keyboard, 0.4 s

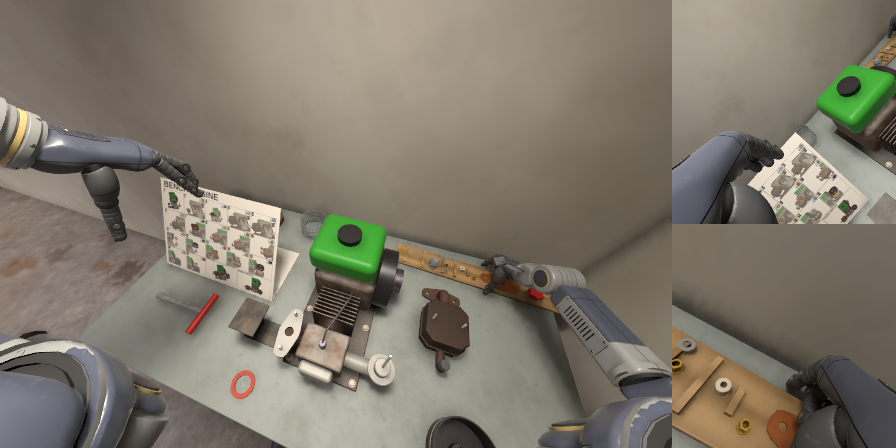R 491 657 374, -16 98 6, 37 0 93, 66, tips 15 -9 124, 15 101 125, 6 43 74, -10 40 66, -21 39 59. L -271 238 251, 0 100 0, -56 0 -83, 96, tips 15 12 123, 21 -106 124, 4 -106 125, -13 -107 122, -28 -104 102. Base. Head 5 47. Camera 675, 0 73 68, 100 0 0

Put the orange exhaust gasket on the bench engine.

R> a1 r75 s7 k1 e1 l1
